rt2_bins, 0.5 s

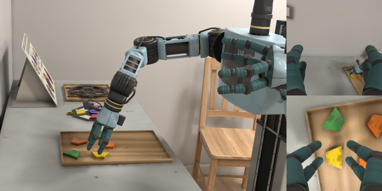R 553 -52 50, 34 -6 -94, -17 -99 0, 46, tips 19 -31 131, 19 31 131, -19 31 131, -19 -31 131. L 371 425 426, 89 -46 -7, -41 -85 34, 112, tips 19 66 131, 19 -66 131, -19 -66 131, -19 66 131. Base. Camera 749 1158 585, -26 -92 -28, -97 25 7

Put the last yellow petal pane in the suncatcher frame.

0 127 129 108 128 128 130 181 128 135 128 128 121 128 128 121 128 128 135 128 128 128 128 128 128 128 0 128 128 128 128 128 128 128 128 128 128 128 128 128 128 128
